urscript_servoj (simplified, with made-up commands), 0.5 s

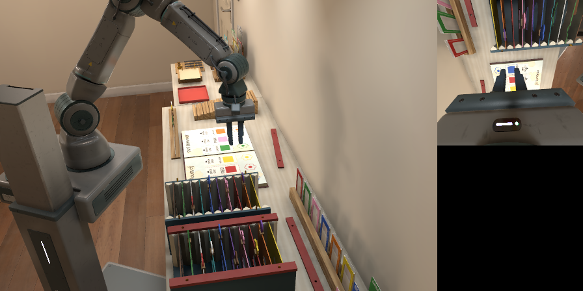R joints 39 32 -50 107 29 55 51, 170 -466 234, 0 0 -100, -45 89 0, 18. Torso joints 588. Base. Camera -811 -805 847, 79 32 -52, 34 -94 -5
servoj([0.6787, 0.5523, -0.8680, 1.8623, 0.5116, 0.9609, 0.8979])
rq_move(213)
set_torso([0.588])
set_base([0.000, 0.000, 0.0000])

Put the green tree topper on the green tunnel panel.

servoj([0.3864, 0.5065, -0.8784, 1.9299, 0.4861, 0.9289, 1.1695])
set_base([0.000, 0.000, 0.0001])
